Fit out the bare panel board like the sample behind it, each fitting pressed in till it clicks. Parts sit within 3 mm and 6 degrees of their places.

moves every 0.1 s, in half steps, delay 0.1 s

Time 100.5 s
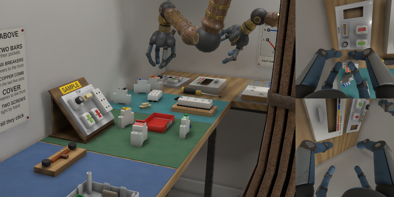C516 R599592778451569553480431570109t500436679i564500679m500565679r436500679e726545693 L516606759487595528597506525036t500528678i528500678m500472678r472500678e566563642

L490500419529506522500
L489502417528506524500
L489504415527506527500
L488504412524504531500
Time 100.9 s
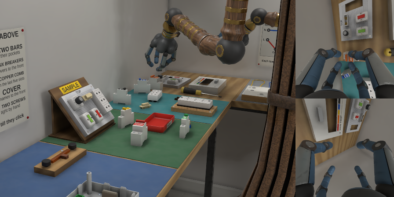C516 R599592778451569553480431570109t500436679i564500679m500565679r436500679e726546693 L513605742474584548596517523038t500529679i529500679m500472679r471500679e586566617

L485502403521502532500
L483502383516504535500
L479502367504504533500e580464395
L477500362479502519500
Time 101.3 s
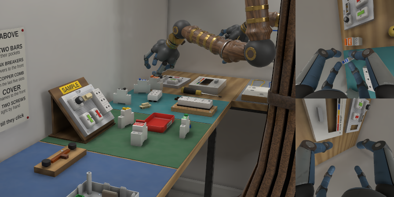C516 R599592778451569553480431570109t500436679i564500679m500565679r436500679e726546693 L509605720458569559591536523038t500529679i529500679m500472679r471500679e606560595

L475500368458502499500
L475504387449504484500
L477504402447504477500
L477520407447506468500
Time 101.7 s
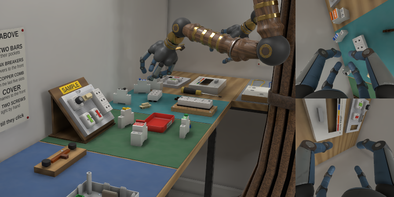C516 R599591778451569554480431570109t500436679i564500679m500565679r436500679e726545693 L504606692462584538592538508038t500529679i529500679m500472679r471500679e603561595

L476544404450506461500
L481560416456506459500
L485566434468506462500
L489560455478504472500
